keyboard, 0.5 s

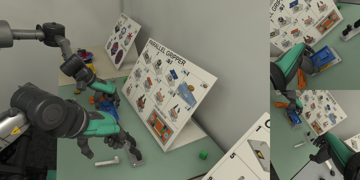R -82 362 296, -1 100 0, 66 0 75, 40, tips 15 19 124, 21 74 126, 4 74 125, -12 75 122, -28 77 109. L -102 459 570, 0 100 0, -95 0 -31, 34, tips 15 -13 124, 14 -80 125, 6 -45 63, -10 -43 56, -22 -42 51. Base. Camera 1342, 1 55 84, 100 -2 0

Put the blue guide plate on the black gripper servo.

L> f4 w1 e5 x15
